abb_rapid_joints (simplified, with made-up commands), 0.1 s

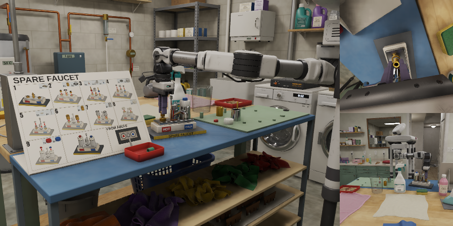R joints -80 95 88 70 86 93 107, 687 440 960, 0 0 -100, 99 -14 0, 17. Torso joints 649. Base. Camera -339 1082 1208, 82 -54 -21, -55 -84 1
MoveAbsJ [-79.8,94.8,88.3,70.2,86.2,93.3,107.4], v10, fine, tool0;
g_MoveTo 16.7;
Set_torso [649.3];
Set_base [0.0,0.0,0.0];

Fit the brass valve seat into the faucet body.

MoveAbsJ [-79.8,94.4,88.5,70.3,86.5,92.9,107.4], v30, fine, tool0;
g_MoveTo 0.1;
Set_base [-0.1,0.0,0.0];
